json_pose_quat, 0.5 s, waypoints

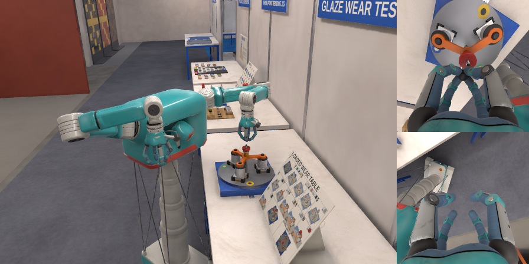R 343 -330 333, 0 0 -100, -40 -92 0, 38, tips 0 -26 123, 26 0 123, 0 26 123, -25 0 123. L 355 231 229, 0 1 -100, 43 -90 -1, 9, tips 0 12 120, 11 0 120, 0 -11 120, -11 0 120. Base. Camera 1217 -1003 897, -64 66 -38, 73 69 -4
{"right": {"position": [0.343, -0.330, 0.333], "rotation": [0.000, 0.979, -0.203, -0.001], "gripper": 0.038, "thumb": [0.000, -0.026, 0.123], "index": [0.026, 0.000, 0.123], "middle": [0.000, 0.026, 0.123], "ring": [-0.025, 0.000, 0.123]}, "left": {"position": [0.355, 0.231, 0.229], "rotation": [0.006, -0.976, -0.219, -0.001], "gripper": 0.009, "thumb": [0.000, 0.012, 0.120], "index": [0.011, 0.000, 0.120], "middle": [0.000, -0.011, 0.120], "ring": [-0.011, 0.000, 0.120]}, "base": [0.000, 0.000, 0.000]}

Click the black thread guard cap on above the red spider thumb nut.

{"right": {"thumb": [0.000, -0.025, 0.123], "middle": [0.000, 0.025, 0.123]}, "left": {"position": [0.360, 0.213, 0.224], "rotation": [0.004, -0.976, -0.219, -0.002], "gripper": 0.000, "thumb": [0.000, -0.004, 0.111], "index": [-0.011, 0.000, 0.104], "middle": [0.000, 0.011, 0.105], "ring": [0.012, 0.000, 0.104]}}
